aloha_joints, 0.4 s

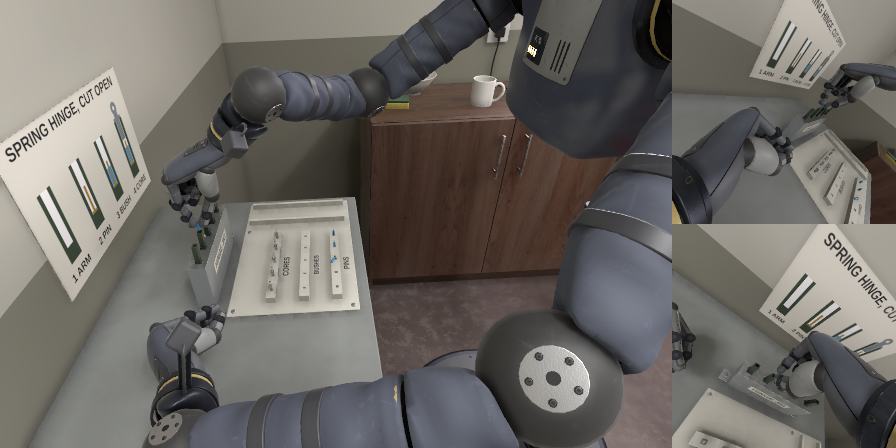R joints 51 8 -55 85 11 -84 54, 628 0 136, 9 0 -100, 100 -3 9, 0, tips 15 38 124, 16 54 126, 6 44 72, -10 40 64, -22 39 58. L joints 44 30 -51 46 135 -63 -26, 592 139 68, -37 -86 -34, -92 40 0, 0, tips 14 -39 123, 22 -48 125, 4 -49 125, -12 -51 122, -28 -53 110. Torso joints 790. Base. Camera 436 547 499, -4 -81 -58, -100 7 -3
[0.764, 0.525, -0.888, 0.798, 2.361, -1.106, -0.454, 0.00, 0.014, -0.039, 0.123, 0.022, -0.048, 0.125, 0.004, -0.049, 0.125, -0.012, -0.051, 0.122, -0.028, -0.053, 0.110, 0.884, 0.139, -0.959, 1.485, 0.193, -1.474, 0.948, 0.00, 0.015, 0.038, 0.124, 0.016, 0.054, 0.126, 0.006, 0.044, 0.072, -0.010, 0.040, 0.064, -0.022, 0.039, 0.058, 0.790, 0.000, 0.000, 0.000]

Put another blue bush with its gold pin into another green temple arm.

[0.764, 0.525, -0.888, 0.798, 2.361, -1.106, -0.454, 0.00, 0.014, -0.042, 0.123, 0.021, -0.051, 0.125, 0.004, -0.049, 0.124, -0.012, -0.051, 0.122, -0.027, -0.054, 0.110, 0.876, 0.137, -0.963, 1.474, 0.186, -1.460, 0.950, 0.00, 0.016, 0.040, 0.124, 0.017, 0.053, 0.125, 0.006, 0.044, 0.072, -0.010, 0.040, 0.064, -0.021, 0.039, 0.059, 0.790, 0.000, 0.000, 0.000]
